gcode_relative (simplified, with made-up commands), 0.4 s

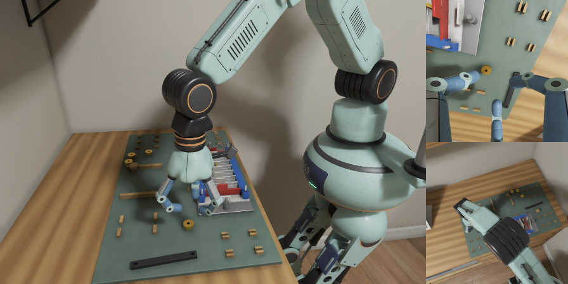R 491 230 954, 0 1 -100, 25 97 1, 51, tips 0 -41 143, 25 15 133, -26 15 134. Base. Camera 524 690 1353, -14 -87 -47, -99 15 2

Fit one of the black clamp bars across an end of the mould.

G91 G1 X25.9 Y44.1 Z-12.1 A-0.6 B0.0 C12.8 S34.9
M100 (thumb) 0.0 10.3 -6.7
M100 (index) -1.1 -0.8 -0.6
M100 (middle) 0.9 0.3 -0.7
